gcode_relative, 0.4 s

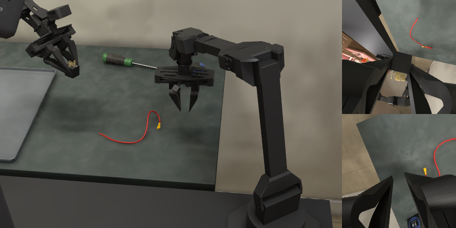R 395 -238 116, -8 -1 -100, 3 100 -1, 22. L 409 58 210, -43 -65 -63, 89 -42 -16, 27. Camera -730 -370 1054, 75 11 -65, 13 -99 -3

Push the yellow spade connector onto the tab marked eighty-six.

T1 G91 G1 X41.0 Y65.6 Z-38.5 A-0.3 B1.6 C0.7 S22.0
T2 G91 G1 X0.0 Y0.0 Z0.0 A0.0 B0.0 C0.0 S23.0
